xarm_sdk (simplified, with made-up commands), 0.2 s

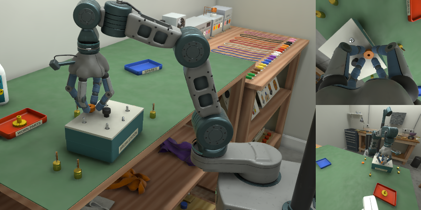R 567 162 1172, 1 0 -100, 4 -100 0, 33, tips 0 -26 157, 27 0 157, 0 26 157, -27 0 157. Base. Camera 151 1064 1653, 21 -87 -44, -97 -25 5
arm.set_servo_cartesian([567.0, 162.5, 1171.8, 180.0, -0.3, 2.0])
arm.set_gripper_position(175)
arm.move_thumb(0.0, -25.7, 156.5)
arm.move_index(26.7, 0.0, 157.2)
arm.move_middle(0.0, 26.4, 157.3)
arm.move_ring(-26.5, 0.0, 157.4)
base.move(0.0, 0.0, 0.0)

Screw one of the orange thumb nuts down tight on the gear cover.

arm.set_servo_cartesian([566.9, 162.7, 1172.6, 179.9, 0.1, 30.0])
arm.set_gripper_position(181)
arm.move_thumb(0.0, -26.7, 157.5)
arm.move_index(27.1, 0.0, 157.2)
arm.move_middle(0.0, 26.0, 157.5)
arm.move_ring(-26.9, 0.0, 157.4)
